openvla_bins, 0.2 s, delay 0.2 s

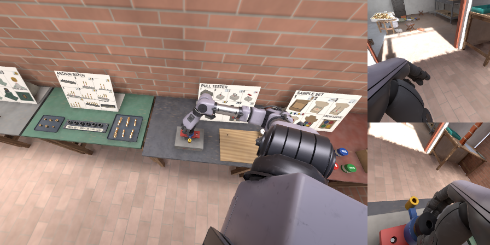R 46 49 840, 2 45 89, -76 58 -28, 36, tips 14 23 124, 23 73 125, 5 75 125, -13 67 122, -32 68 110. L -229 620 546, -49 25 84, 18 -91 38, 96, tips 15 12 123, 26 -105 124, 5 -106 125, -16 -106 122, -40 -102 103. Base. Head -59 63. Camera 1748, 0 -45 -89

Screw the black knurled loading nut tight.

127 128 128 128 165 202 56 128 128 128 128 128 128 128 128 128 128 128 128 128 128 128 128 128 128 128 128 128 255 128 128 128 128 128 128 128 128 128 128 128 128 128 128 128 128 128 128 128 128
